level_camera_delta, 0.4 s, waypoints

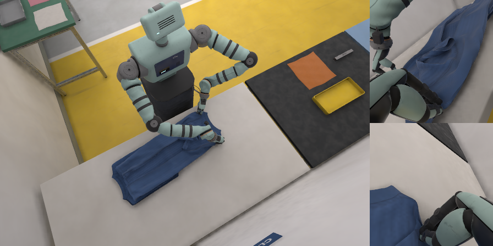R 177 1216 344, -6 100 1, 98 6 -18, 0, tips 11 28 103, 17 32 101, 3 38 105. L 60 1217 555, -25 95 -18, -7 17 98, 0, tips 12 -33 104, 18 -43 106, 4 -45 103. Base. Camera 2051, -2 93 36, 100 3 0

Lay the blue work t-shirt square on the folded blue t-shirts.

R498494496500500500500t505528488i499489493m501490494 L498492496499500500500t504471484i497522489m499505498 B500501500
